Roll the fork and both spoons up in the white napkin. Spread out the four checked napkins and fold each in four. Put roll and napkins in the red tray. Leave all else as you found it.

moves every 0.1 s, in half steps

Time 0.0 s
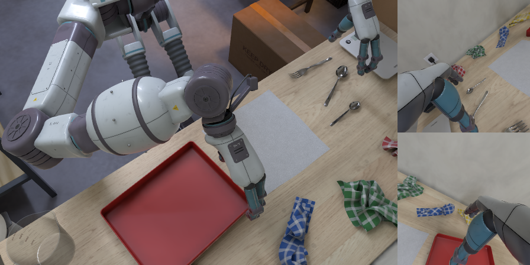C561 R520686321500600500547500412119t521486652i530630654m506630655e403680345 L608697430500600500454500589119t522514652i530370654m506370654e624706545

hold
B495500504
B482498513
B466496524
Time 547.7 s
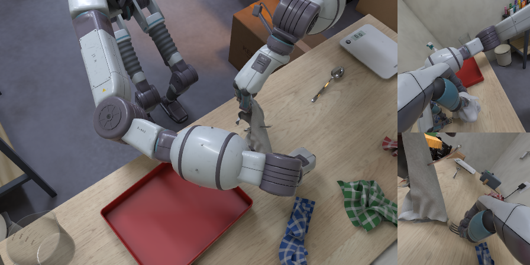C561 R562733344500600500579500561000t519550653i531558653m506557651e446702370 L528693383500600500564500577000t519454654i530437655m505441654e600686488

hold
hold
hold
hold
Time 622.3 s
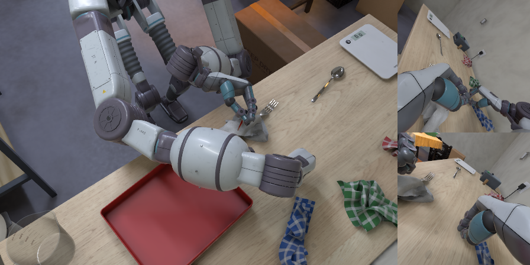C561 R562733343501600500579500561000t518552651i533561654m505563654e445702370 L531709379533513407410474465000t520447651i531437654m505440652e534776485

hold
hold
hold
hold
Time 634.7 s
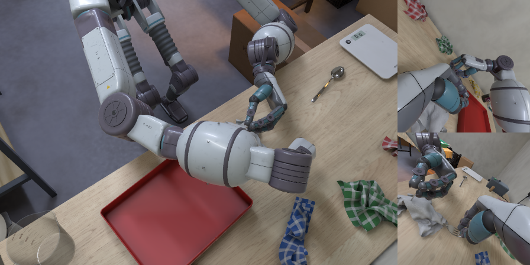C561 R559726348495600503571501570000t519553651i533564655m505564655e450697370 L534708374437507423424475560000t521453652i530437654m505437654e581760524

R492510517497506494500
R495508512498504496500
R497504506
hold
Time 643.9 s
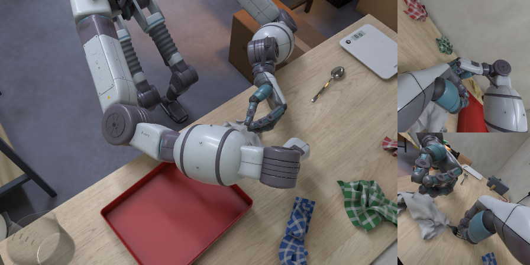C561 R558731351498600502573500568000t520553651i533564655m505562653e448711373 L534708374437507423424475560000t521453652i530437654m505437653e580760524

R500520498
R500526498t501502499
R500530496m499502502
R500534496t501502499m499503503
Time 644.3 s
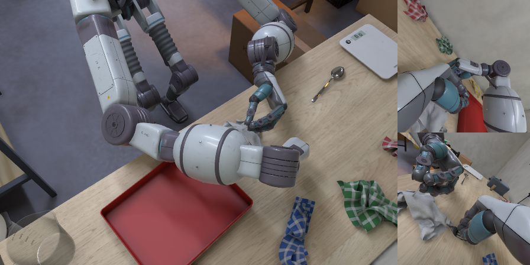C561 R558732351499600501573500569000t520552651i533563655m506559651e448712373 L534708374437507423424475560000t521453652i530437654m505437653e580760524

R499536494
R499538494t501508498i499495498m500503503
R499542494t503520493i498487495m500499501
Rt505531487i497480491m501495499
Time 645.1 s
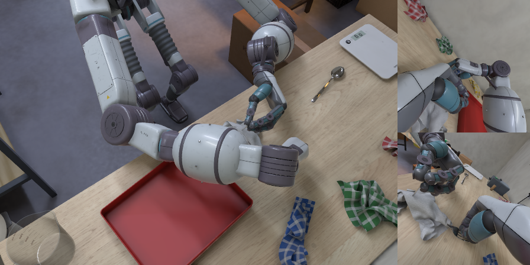C561 R558732351499600501573500569000t518555651i527564655m506561651e447712373 L534708374437507423424475560000t521452652i530437654m505437654e580760524

Ri501478489m501493498
hold
R501546492 Li500521490
hold
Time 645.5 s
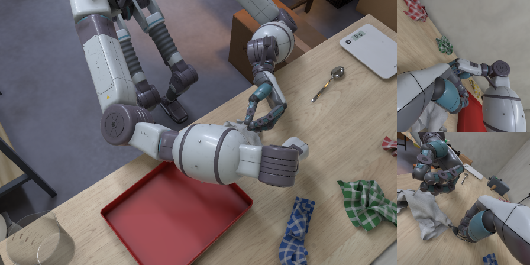C561 R558732351499600501573500569000t520557651i531564655m506561651e447712373 L534708374437507423424475560000t521453652i529437654m505437654e580760524

Rt506528487
hold
hold
hold
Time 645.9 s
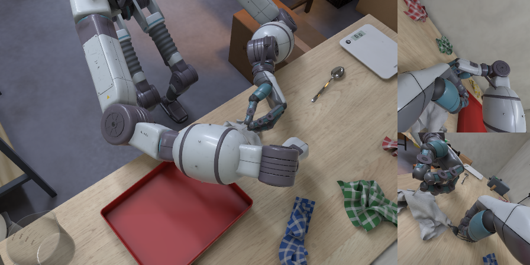C561 R558732351499600501573500569000t520557651i531564655m506561651e447712373 L534708375437507423424475560000t521453652i529437654m505437654e580760524

L503504494
hold
Lt502486495i500511495m501506497
Lt499500500i500501500m500501500
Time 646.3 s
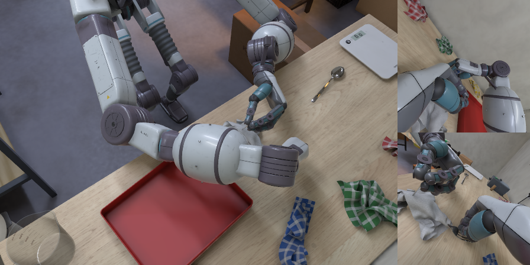C561 R558732351499600501573500569000t520557651i531564655m506561651e447712373 L534708375437507423424475560000t521453652i529436654m505436654e581760524

Lt500501500i500499500m500499500
R501548494
Lt500501499i500500499m500500499
Li500500499m500499499
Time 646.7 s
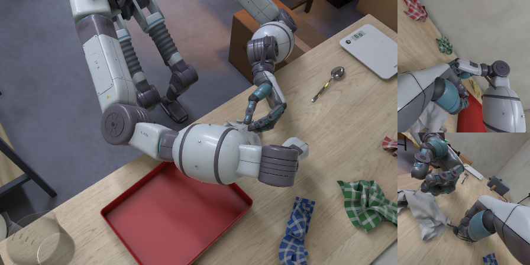C561 R558732351499600501573500569000t520557651i531564655m506561651e447712373 L534708374437507423424475560000t521454652i529434655m505434654e581760524

Lt500505500i500496499m500495499
Lt501509501i500488500m500488500
Lt501509502i501485500m501487501
Lm501492501
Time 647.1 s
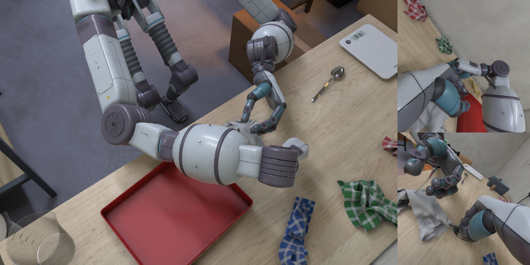C561 R558732351499600501573500568000t520558651i531565655m506561652e448712373 L534707374437506423424475560018t521462653i529423654m505424654e580760524

Lt500502500i501497500
Lt500499500i500502501
Rt505526488i497478490
hold
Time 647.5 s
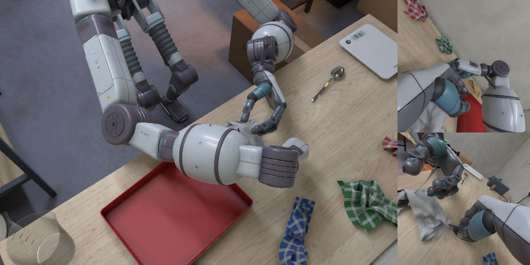C561 R558732351498600501573500568000t520558651i532564655m506561652e448712373 L534707375437506423424475560022t521463653i530421655m506421654e580760524

Rt505525488i497479490
Rt504522490i496483492m500494498
hold
Rm501494498
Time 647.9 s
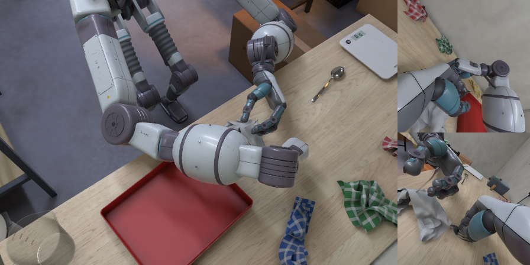C561 R558732351498600501573500568000t519558651i529566655m505562652e448712373 L534707375437507423424475560022t521463653i529421655m506421654e580760524

Rt505520492
Rt505520491m501494498
hold
Rt505519492i500481492
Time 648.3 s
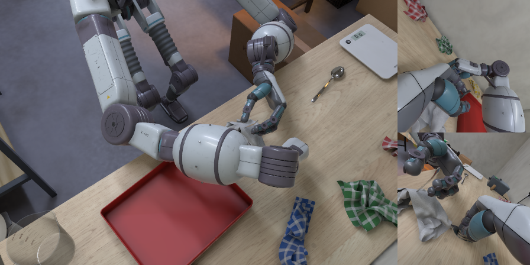C561 R558732351498600501573500568000t519558651i529566655m506562652e448712373 L534707375437506423424475560022t521463653i529421655m506421654e580760524

Rm501494498
Rt505518492 L507508493
Ri496484493m501496499 L507508491
Rt503518492 L505508492
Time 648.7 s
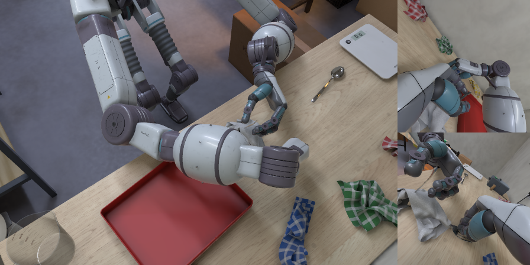C561 R558732351498600501573500568000t520558651i532565655m506561652e448712373 L534708374437506423424475560022t521463653i529421655m506421654e581760524

Rt504519492i496484493m500495499
Rt504521491i498481492m500494498
Rt505519492i499482492m501495498
Rt504516493i499484493m501496498
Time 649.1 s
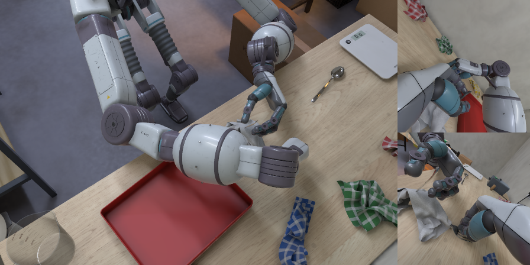C561 R558732351498600501573500568000t520558651i532565655m506561652e448712373 L534708374437506423424475560022t521463653i529421655m506421654e580760524

L510506501
Rt504521491i497481492m500494498 L517504512
Rt505525488i497478489m501492497 L524504520
Rt505523489i498479490m501493497 L528504525500500500500
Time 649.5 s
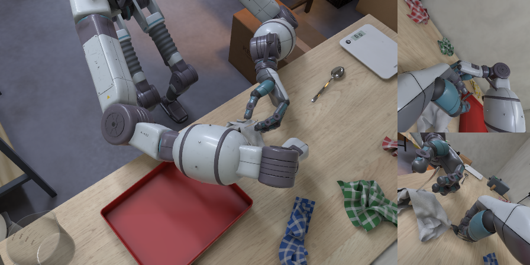C561 R558732351498600501573500568000t520558651i532565655m506561652e448712373 L537708378437506422424475560022t521463653i529421655m506421654e582759527

Rt505520491i498482492m501494498 L528504523
Rt505523489i497480491m500493498 L522504518500500500500e517486534
Rt505524489 L517500512500502498500e516484524
Rt505521491i498481492m501494498 L514498503498504496500e515484513
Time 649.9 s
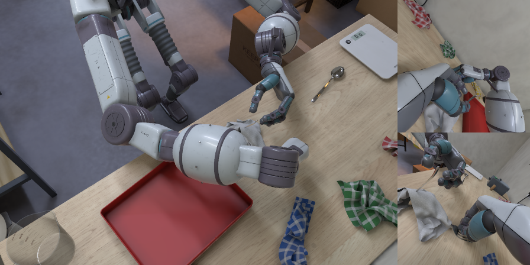C561 R558732351498600502573500568000t520558651i531565655m505561652e448712373 L540707382437507423424476560022t521463653i529421655m506421654e585757534

Rt504517493i498484493m501496499 L510496497499506494500e519478508
Rt504515494i498486494m501497499 L509494493499510490500
L507488493497514486500
Rt504516493i498485493 L509484495496518482500
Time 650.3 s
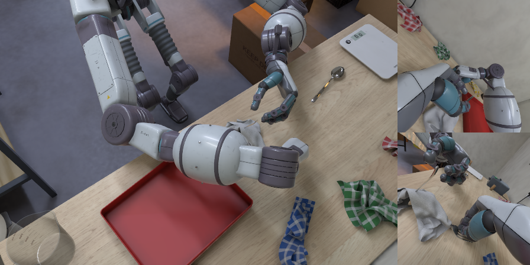C561 R558732351498600502573500568000t520558651i531565655m506561652e448712373 L541704383431511428427484567022t521463653i529421655m506421654e590751536

Rt504518492i498483492m501496498 L509482495496520478500
Rt504520491i498482492m501495498 L511480493496522476500
Rt505525488i497479490m501493497 L509480493496524474500
Rt505526487i496478490 L509480493496526474500
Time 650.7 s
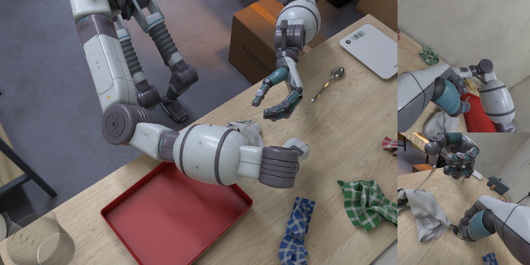C561 R558732351498600502573500568000t520559651i532565655m506561652e448712373 L541699383424522439438500578022t521463653i529421655m506421654e600736537

L509480493497526472500
L509482491495526471500
Rt505524489i498478490 L509486491496526474500
Rt505523489 L507490491496524474500
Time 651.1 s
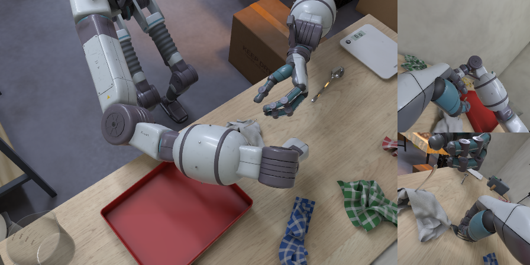C561 R558733351499600502573500568000t520559651i531565655m506561652e448712373 L542695383419536453454514588022t521463653i529421655m506421654e607720536

Ri498479490 L507494491496524476500
Rt505522490i497480491m500494498 L505500490496522478500
Rt505523489 L503502490496522478500
Rt504522490 L501502488496522476500
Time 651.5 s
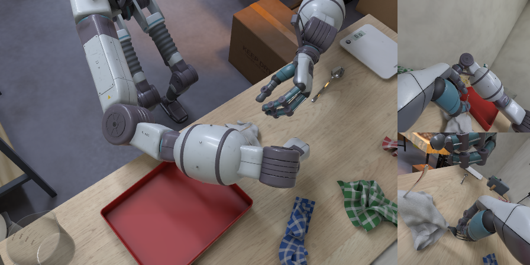C561 R559733351499600502573500568000t521560650i536558653m506559651e448712373 L542695383420548464472524593022t521463653i529421655m506421654e608715531

Rt503519491i493489494m500496499 L499500486496522474500
Rt503517493i493492496m500497500 L500500484496524474500
Rt503517492i494490495 L498500484496524476500
Rt504517492i496488494 L498504484496524474500
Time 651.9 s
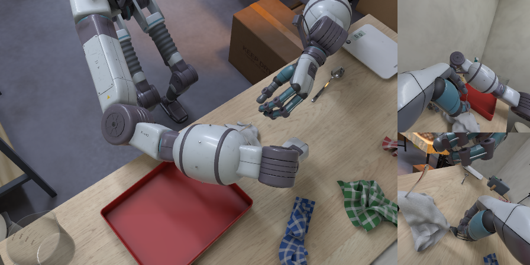C561 R558733351498600502573500568000t519561650i532560653m505560651e448712373 L541694381425562475494530595022t521463653i529421655m506421654e607714523

Rt504512495i497490496m501498500 L498504482496524474500e496482453
Rt504513494i497490495m501497500 L498502482496526474500e495478451
Ri497489495 L496502482496526474500
Rt504514494 L496502482494524473500
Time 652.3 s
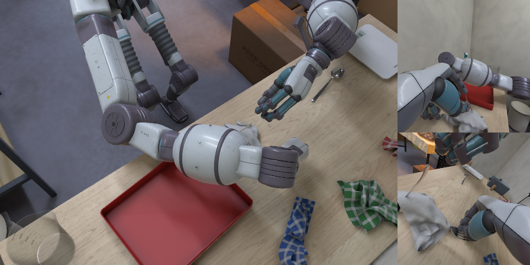C561 R558733351498600502573500568000t519561650i531561653m505560651e448712373 L540694380434573485515533593022t521463653i529421655m506421654e606711513

R501548494t505518492i497486494m501496499 L496504482496522476500
L496502482496522476500
Rt505516493i499487494 L496504482496522476500
Rt506513495i500488495m502497500 L496504482496520478500
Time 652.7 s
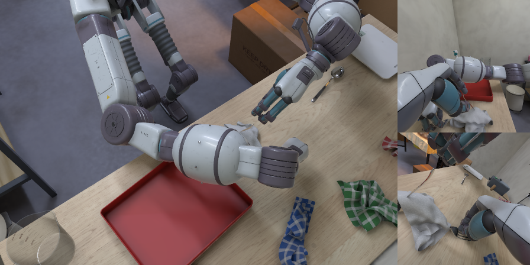C561 R558733351499600502573500568000t519561650i531561653m505560651e448712373 L538694377448585492538532587022t521463653i529421655m506421654e604707503

Rt505513494 L496504482498518480500
Rt505514494i498488495m501497500 L496502484498516482500
L496504484498514484500
Rt504515493i497487494 L497504486497514486500
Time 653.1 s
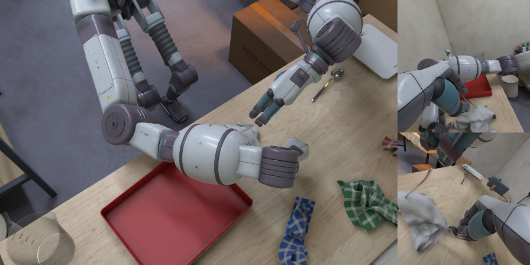C561 R558733351499600502573500568000t520561650i532560653m506560651e448712373 L537694375459591495552528581022t521463653i529421655m506421654e602703496

Rt504514494i497489495 L499504488499512488500
L499504488499508490500
R501548494 L501506490501504494500
L505506492500502498500
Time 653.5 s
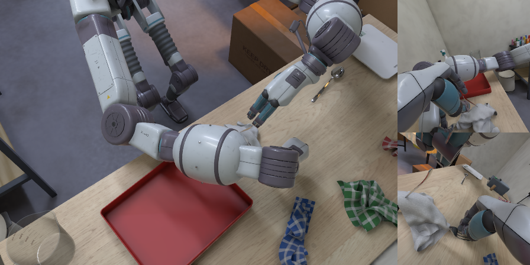C561 R558733351499600502573500568000t519561650i531561653m505560651e448712373 L536694374464593496558525578022t521463653i529421655m506421654e600700492

hold
hold
hold
hold
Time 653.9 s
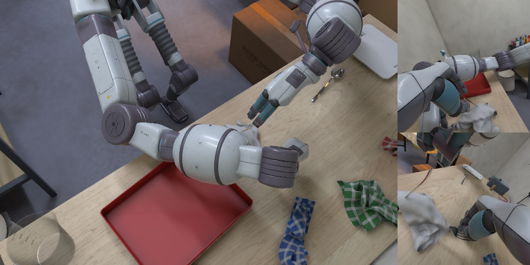C561 R558733351499600502573500568000t519561650i531560653m505560651e448712373 L536694374464593496558525577022t521463653i529421655m506421654e600700492

hold
hold
hold
hold
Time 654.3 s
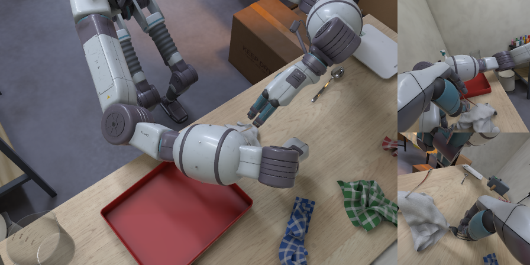C561 R558733351499600502573500568000t519561650i532560653m505560651e448712373 L537694374464593496558525577022t521463653i529421655m506421654e600700492

hold
hold
hold
hold
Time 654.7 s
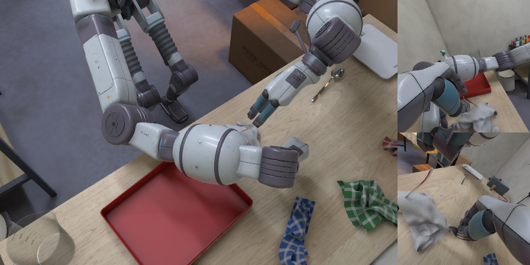C561 R558733351499600502573500568000t519561650i532560653m505560651e448712373 L537694374464593496558525577022t521463653i529421655m506421654e600700492

hold
hold
hold
hold
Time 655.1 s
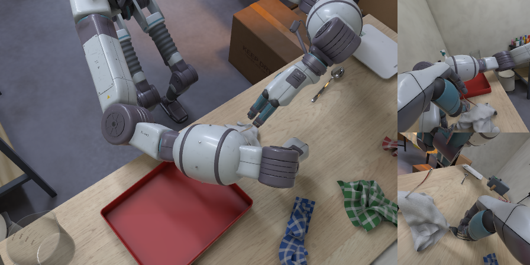C561 R558733351499600502573500568000t519561650i532560653m505560651e448712373 L537694374464593496558525577022t521463653i529421655m506421654e600700492

hold
hold
hold
hold
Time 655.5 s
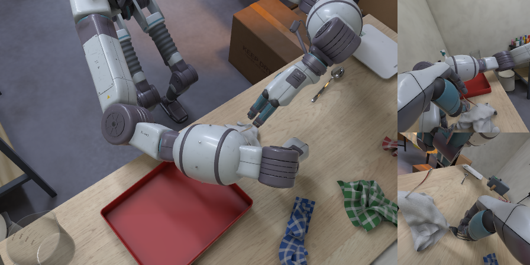C561 R558733351499600502573500568000t519561650i532560653m505560651e448712373 L537694374464593496558525577022t521463653i529421655m506421654e600700492

hold
hold
hold
hold
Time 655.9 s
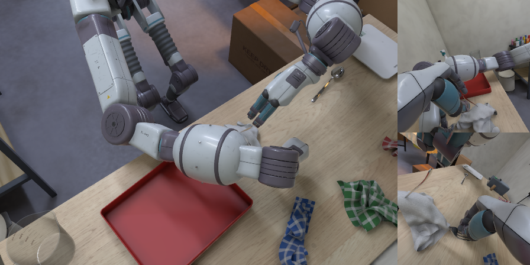C561 R558733351499600502573500568000t519561650i532560653m505560651e448712373 L537694374464593496558525577022t521463653i529421655m506421654e600700492

hold
hold
hold
hold
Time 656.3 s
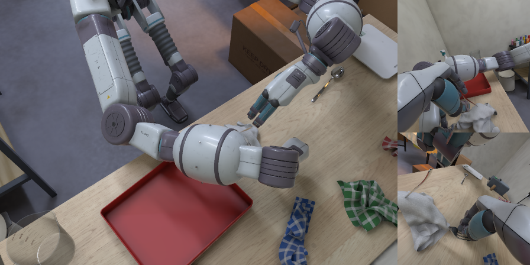C561 R558733351499600502573500568000t519561650i532560653m505560651e448712373 L537694374464593496558525577022t521463653i529421655m506421654e600700492

hold
hold
hold
hold
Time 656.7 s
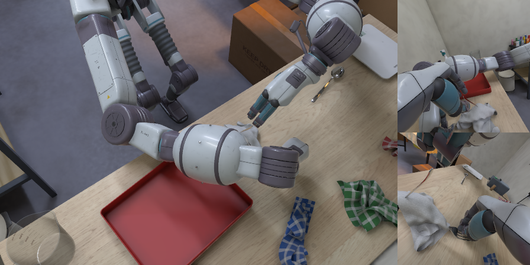C561 R558733351499600502573500568000t519561650i532560653m505560651e448712373 L537694374464593496558525577022t521463653i529421655m506421654e600700492

hold
hold
hold
hold
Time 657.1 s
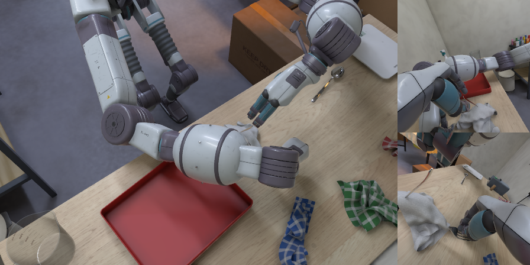C561 R558733351499600502573500568000t519561650i532560653m505560651e448712373 L537694374464593496558525577022t521463653i529421655m506421654e600700492

hold
hold
hold
hold
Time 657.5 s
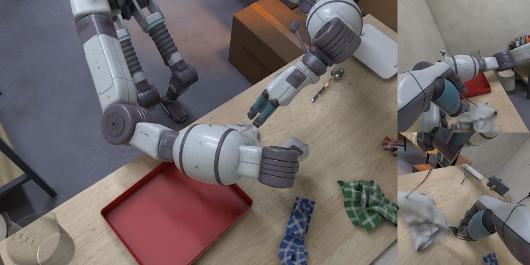C561 R558733351499600502573500568000t519561650i532560653m505560651e448712373 L537694374464593496558525577022t521463653i529421655m506421654e600700492

hold
hold
hold
hold
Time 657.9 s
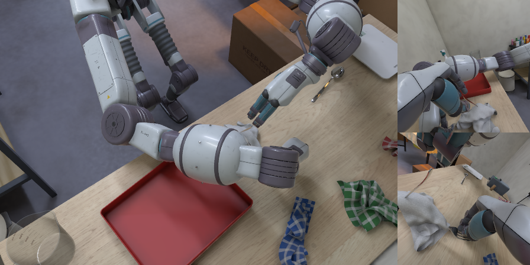C561 R558733351499600502573500568000t519561650i532560653m505560651e448712373 L537694374464593496558525577022t521463653i529421655m506421654e600700492

hold
hold
R499546494t504513494
R497544492502498502500t504506497i498494497m500501501
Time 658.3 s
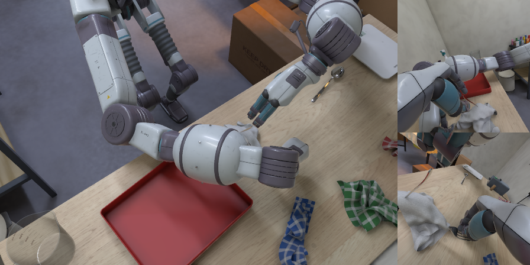C561 R558733351499600502573500569000t519561650i532561653m505560651e448712373 L537694374464593496558525577022t521463653i529421655m506421654e600700492

R495540491500496502500t503492502i499505500m500509503
R493536489500496502500t502482504i500513502m499511503
R491532489500494502500t502480504i500512501m499512503
R491526489500494502500i500510502m499512504
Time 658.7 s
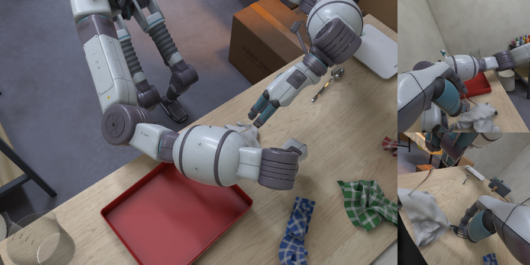C561 R557733350499600501570500571000t520562647i532566652m505564650e448712373 L537694374464593496558525578022t521463653i529421655m506421654e600700492

R489522489500494502500i500509502
R489518491t501480505i500508502m499511505
R493518493500496502500t501486504i499506502m500509505
R495518493t502486503m500508504
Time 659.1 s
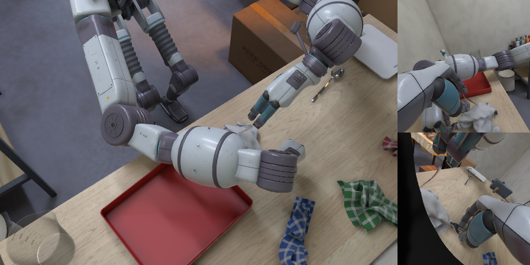C561 R556732349500600501568500574010t521542653i531574654m505571652e447711373 L537694374464593496558525578022t521463653i529421655m506421654e600700492

R496518496500498502500t501497501i498504501m501508504
Rt500501500i498502501m501507504
Rt500503500m501507504
Rm501508504
